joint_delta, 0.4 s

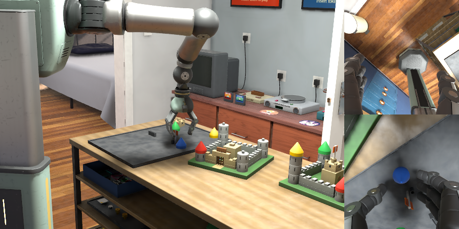R joints 79 85 -108 107 -62 -9 3, 360 -493 75, -1 1 -100, -29 96 1, 53, tips 0 -36 145, 23 34 146, 0 35 147, -23 35 147. L joints 143 38 -130 107 -76 36 -120, 499 252 424, 0 0 -100, 0 -100 0, 126, tips 0 76 145, 23 -74 147, 0 -74 147, -23 -74 147. Torso joints 855. Base. Camera -1348 -641 613, 96 10 -26, 11 -99 1

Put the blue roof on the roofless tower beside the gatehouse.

R465481485471557500486500t500500500i500500500m500500500r500501500 B500500500
